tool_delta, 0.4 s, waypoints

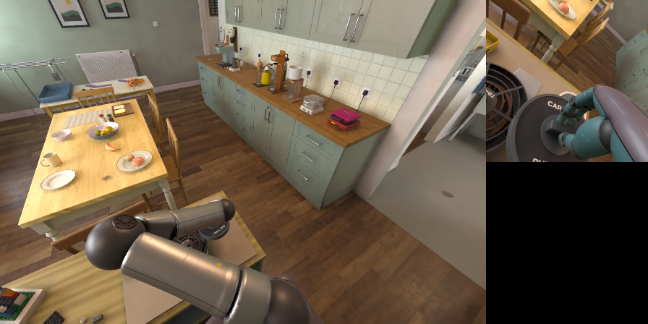R -137 775 490, 0 100 0, -53 0 85, 8, tips 11 38 124, 26 60 125, 6 63 126, -10 43 56, -22 42 51. Base. Camera 1766, 0 65 76, 100 0 0

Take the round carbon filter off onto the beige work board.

R442499560500500500492t513544472i494478489m499475485r500500499l501499501 B500500500
